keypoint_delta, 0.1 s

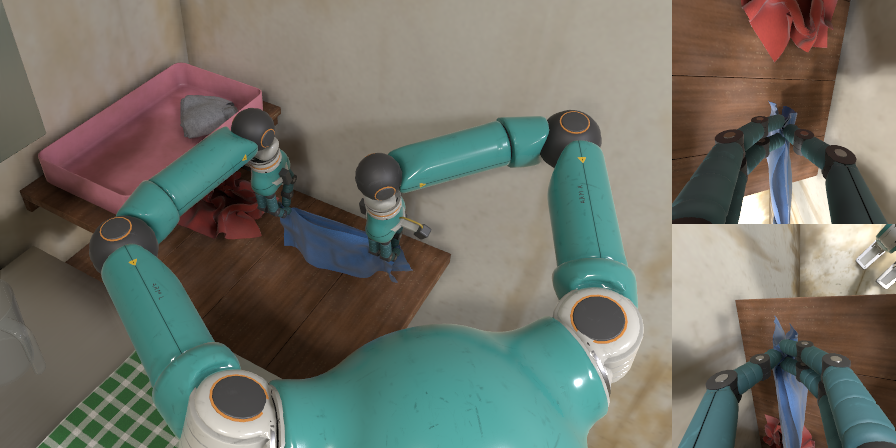R 115 872 874, 17 94 29, -47 34 -81, 0, tips 0 -12 145, 12 3 146, -12 3 147. L -89 872 989, 16 95 28, 49 -33 81, 0, tips 0 8 146, 12 -7 147, -12 -6 147. Base. Camera 1848, 1 68 73, 100 -2 0

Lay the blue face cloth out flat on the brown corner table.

R477526461508493513508495513t500516493i500490495m500487493 L476526462508494511509496512t500483492i500514494m500512494 B500500500
